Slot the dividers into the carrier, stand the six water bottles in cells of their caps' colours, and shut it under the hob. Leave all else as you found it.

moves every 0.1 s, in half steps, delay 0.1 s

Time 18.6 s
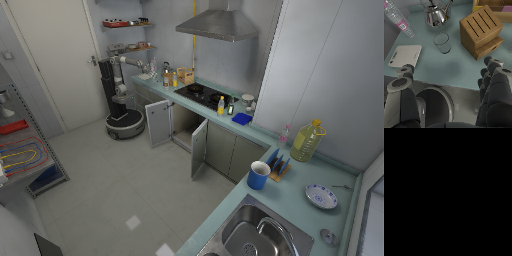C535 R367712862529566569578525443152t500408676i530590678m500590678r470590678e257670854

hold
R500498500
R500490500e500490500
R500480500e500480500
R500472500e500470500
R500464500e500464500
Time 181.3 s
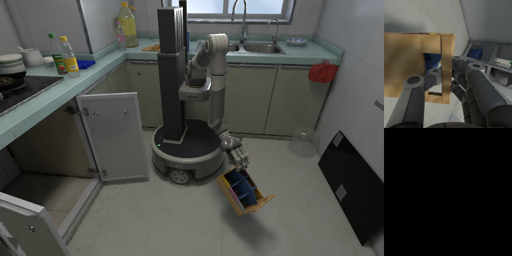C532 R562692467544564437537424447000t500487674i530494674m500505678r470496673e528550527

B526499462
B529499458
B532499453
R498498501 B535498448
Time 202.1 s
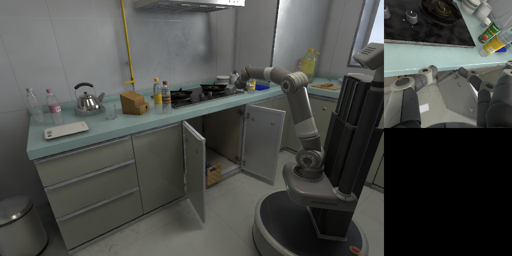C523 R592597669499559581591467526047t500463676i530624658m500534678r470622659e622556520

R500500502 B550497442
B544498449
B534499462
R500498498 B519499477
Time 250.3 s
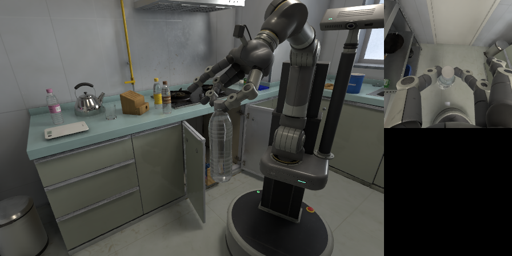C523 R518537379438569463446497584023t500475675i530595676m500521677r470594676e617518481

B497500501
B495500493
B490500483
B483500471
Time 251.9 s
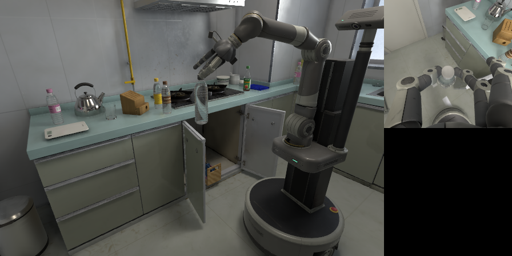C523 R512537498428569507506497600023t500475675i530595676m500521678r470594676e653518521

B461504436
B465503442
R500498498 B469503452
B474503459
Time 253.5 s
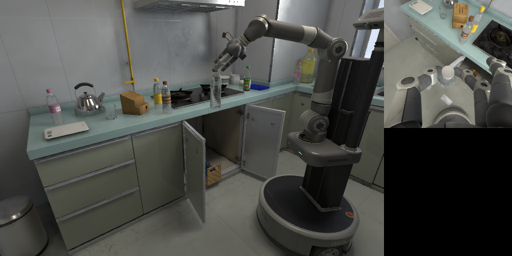C523 R533537543432569526532496595023t500475675i530595676m500521678r470594676e674518530

B500500500
hold
hold
hold
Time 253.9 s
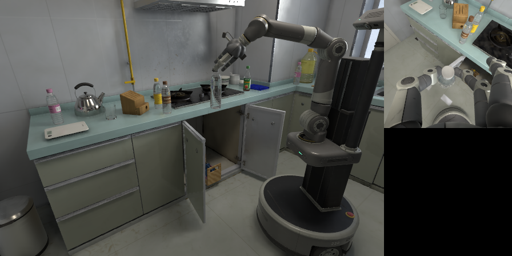C523 R533537543432569526532496595023t500475675i530595676m500521678r470594676e674518530

hold
hold
hold
R500502502
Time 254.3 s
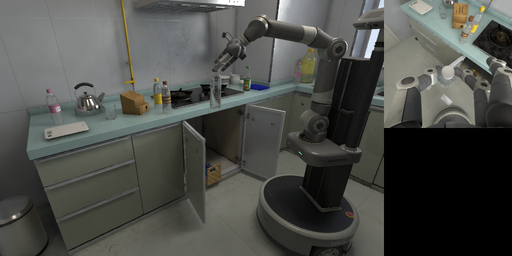C523 R533537543432569526532496595023t500475675i530595676m500521678r470594676e674518530

R500510506
R497518510500502498500
R497524514
R495540522498504498500
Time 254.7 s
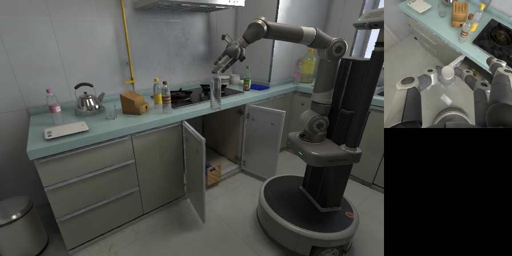C523 R532542545433570526533496594023t500475675i530595676m500521678r470594676e674518530

R495554528498504496500
R490566534498504496500
R490576540498506496500
R492586546498506494500
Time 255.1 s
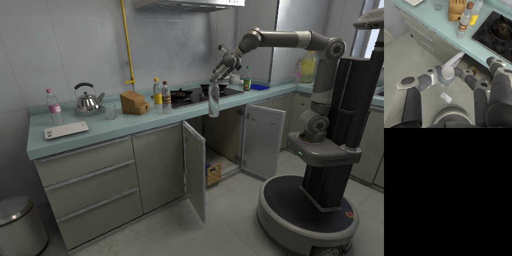C523 R530557553437572528537496593023t500475675i530595676m500521678r470594676e672518530

R489594549498506494500
R491598554496506494500
R493600554496506494500
R495600554496506492500
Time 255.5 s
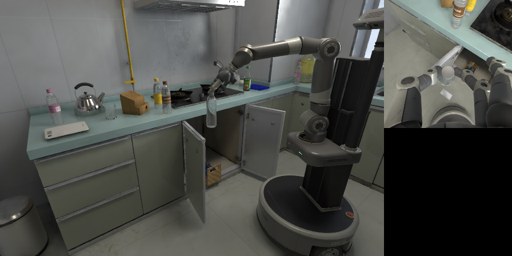C523 R528580565442576529541496591023t500475675i530595676m500521678r470594676e665518531

R495602552498506492500
R499602554498504494500
R501600554496504494500
R503598556496504494500
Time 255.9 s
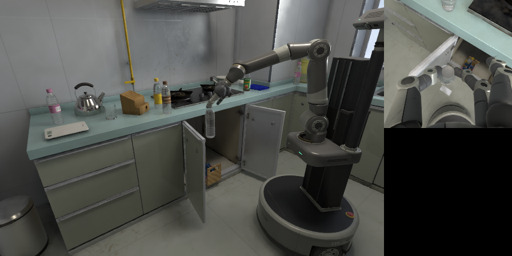C523 R527600575447579529543496590023t500475675i530595676m500521678r470594676e658519532

R503600556498504496500
R507598556498504496500
R509598559
R511596563500504500500
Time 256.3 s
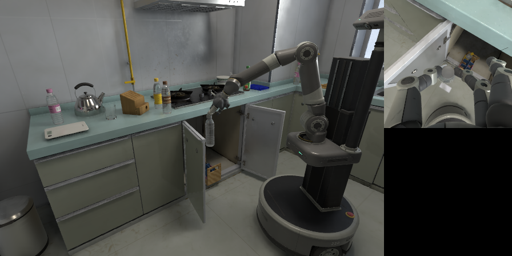C523 R527624588451582529546496589023t500475675i530595676m500521678r470594676e645521536

R513596563
R515594565502504502500
R516592567502504504500
R518588569504504506500
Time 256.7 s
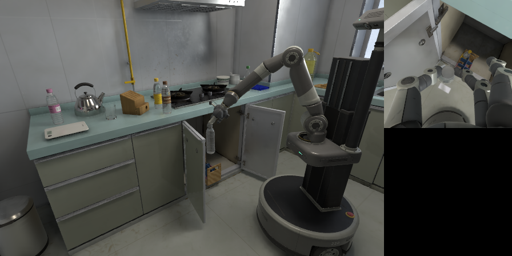C523 R530646603451582531548496587023t500475675i530595676m500521678r470594676e633527543

R520586573506504508500
R520584575505504510500
R520580581505506510500
R517574585507506512500e460552566
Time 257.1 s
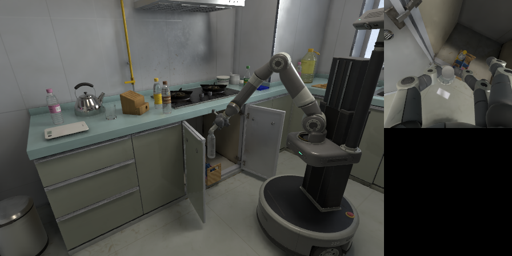C523 R534668622447577536552496585023t500475675i530595676m500521678r470594676e621538561

R513570587509506515500e464558566
R511564591509506515500e472564571
R507556597509506515500e478568571
R499550600509506515500e480570569
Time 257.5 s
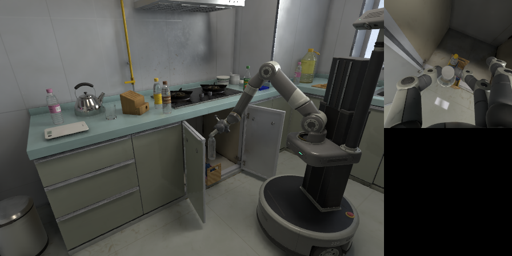C523 R537682640442570542556496583023t500475675i530595676m500521678r470594676e615548573

R493546602507508512500
R489540602507508510500
R483534599507506510500
R479528593507506510500
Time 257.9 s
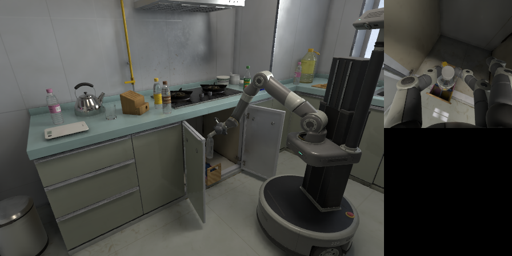C523 R534694666439562550561497579023t500475675i530595676m500521678r470594676e612568591

R478522583506506508500
R474518569504504506500
R475516557504504504500e489554519
R480512543504502504500e487542509
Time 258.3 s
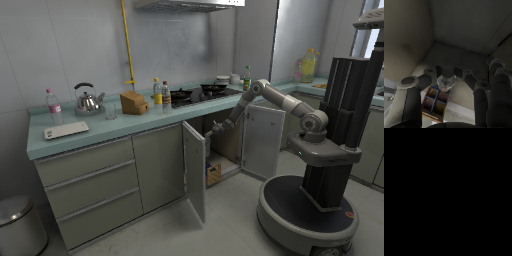C523 R529700682438558553564497577023t500476675i530595676m500521678r470594676e611582599

R484504529e492530508
R489500519502502502500e498520508
R491500512e496514504
Re498506502
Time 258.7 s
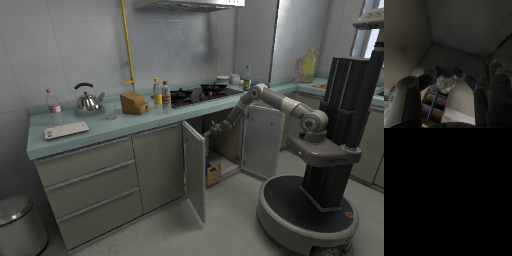C523 R527702687438556555565497576023t500476675i530595676m500521678r470594676e610587601

hold
hold
R500496500
R500500500
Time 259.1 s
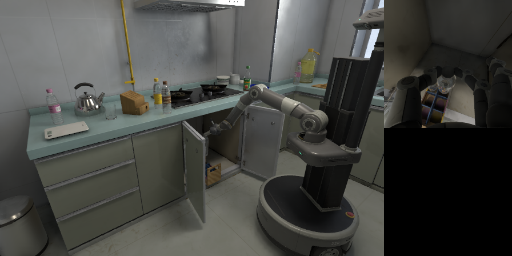C523 R526702687438556555565497576023t500476675i530595676m500521678r470594676e610588601

R502514498502500500500
R504530496
R502540498502500498500
R500540502
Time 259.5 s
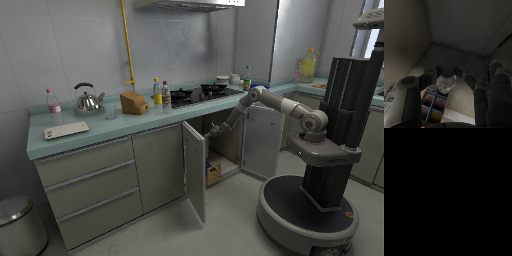C523 R527709687438556555565496576023t500476675i530595676m500521678r470594676e609593601

R496538504
R498538502
R498536500
R498530500
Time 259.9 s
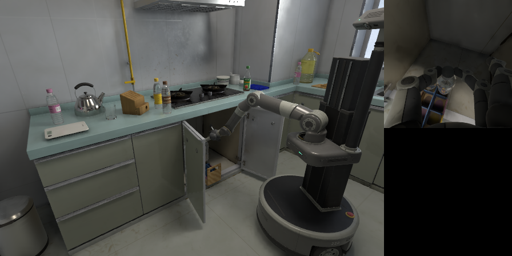C523 R526717688438556555564496576023t500476675i530595676m500521678r470594676e608599602

R498528498
R498530496e494528498
R498532498e490532495
R498534498
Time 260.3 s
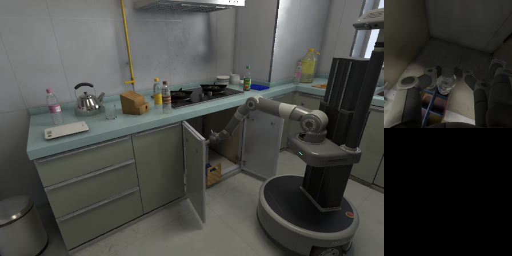C523 R526725688438556555565496576023t500476675i530595676m500521678r470594676e607607602

R498538498
R500546498
R502554500
R502560502
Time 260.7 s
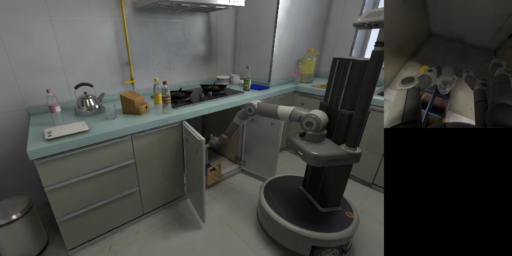C523 R525737688438556555565496576023t500476675i530595676m500521678r470594676e606620602

R502554500
R502538500
R500526500
R500522500
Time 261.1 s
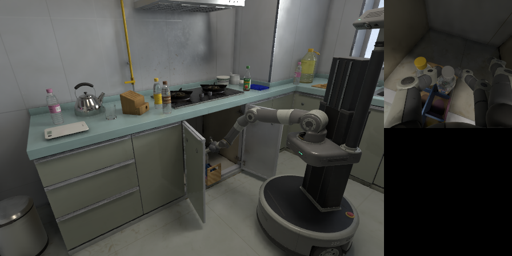C523 R525747688438556555564496576023t500476675i530595676m500521678r470594676e608631602

hold
hold
R500496500
hold
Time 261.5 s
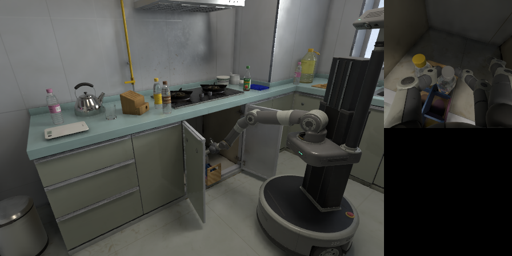C523 R525749688438556555565496576023t500476675i530595676m500521678r470594676e608633602

hold
R500498500t500518493m500472488
Rt500506498m500490497
Rt500499500m500501500
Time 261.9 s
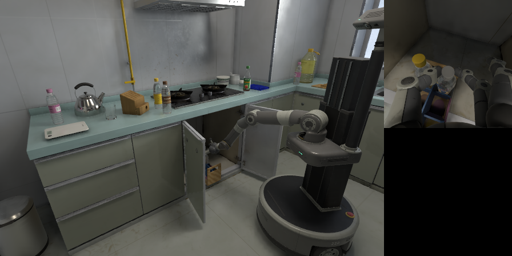C523 R525749688438556555565496576023t500475675i530595676m500522678r470594676e608634602

Rt500498500m500502500
Rt500497500m500502500
Rt500496500m500503500
Rt500494500i500514492m500506499r500514493
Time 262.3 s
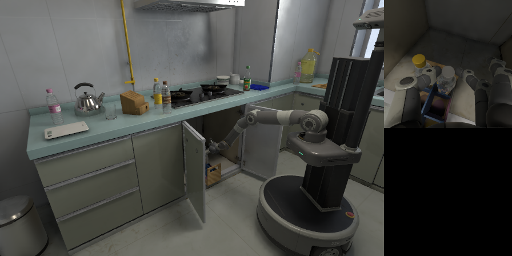C523 R525749688438556556565496576031t500472675i530595676m500526679r470594676e608633602

Rt500496500i500520489r500520489
Ri500520488m500503500
Ri500516489r500515490
R500496500i500511491r500511492
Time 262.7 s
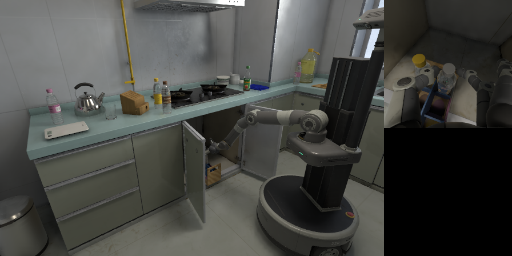C523 R525749688438556556565496576039t500468675i530617663m500531678r470615665e608633602

R502484498r500509493
R504470496i500504497r500506495
R506460494i500502498e492450504
R506452494t500496501m500503500e492438500
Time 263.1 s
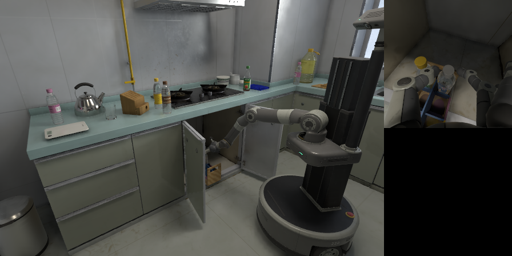C523 R526743687438556556565496576039t500468675i530625657m500531678r470624657e607626602

R507448486e492432498
R509446474t500496501m500504500
R514434459498498498500t500497500i500503497m500502500
R517420443494496496500i500503497
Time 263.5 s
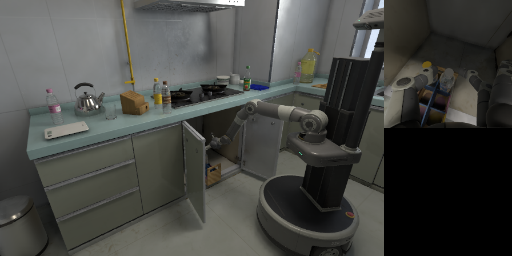C523 R528732683438556555564496576046t500465676i530619662m500534678r470625657e605614602

R516408429494496492500i500503497e494376470
R512410419493494490500i500503497e492376454
R509414412493492490500i500503497e501382450
R509418410493494488500
